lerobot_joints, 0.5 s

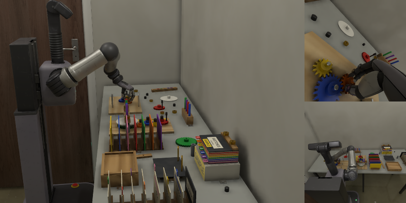R joints 123 0 65 111 82 77 -54, 409 107 36, 0 1 -100, 96 -29 -1, 14, tips 13 24 105, 20 51 106, 5 51 105, -8 36 47. Torso joints 600. Base. Camera 302 -1890 655, 12 95 -30, 99 -12 -1
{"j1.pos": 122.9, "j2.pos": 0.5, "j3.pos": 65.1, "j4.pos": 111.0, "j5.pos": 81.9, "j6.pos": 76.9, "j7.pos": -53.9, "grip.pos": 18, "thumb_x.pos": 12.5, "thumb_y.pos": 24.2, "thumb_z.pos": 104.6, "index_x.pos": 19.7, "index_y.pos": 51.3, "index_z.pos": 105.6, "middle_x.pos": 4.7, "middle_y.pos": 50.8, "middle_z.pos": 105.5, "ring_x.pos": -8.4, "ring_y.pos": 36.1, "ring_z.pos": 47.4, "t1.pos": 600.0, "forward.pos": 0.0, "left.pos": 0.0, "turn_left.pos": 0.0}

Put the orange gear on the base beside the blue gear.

{"j1.pos": 123.9, "j2.pos": 1.1, "j3.pos": 66.2, "j4.pos": 111.0, "j5.pos": 83.1, "j6.pos": 77.5, "j7.pos": -55.0, "grip.pos": 29, "thumb_x.pos": 12.8, "thumb_y.pos": 18.8, "thumb_z.pos": 104.8, "index_x.pos": 20.0, "index_y.pos": 56.1, "index_z.pos": 105.7, "middle_x.pos": 4.7, "middle_y.pos": 56.0, "middle_z.pos": 105.9, "ring_x.pos": -8.4, "ring_y.pos": 35.9, "ring_z.pos": 47.6, "t1.pos": 600.0, "forward.pos": -0.1, "left.pos": 0.2, "turn_left.pos": 0.0}
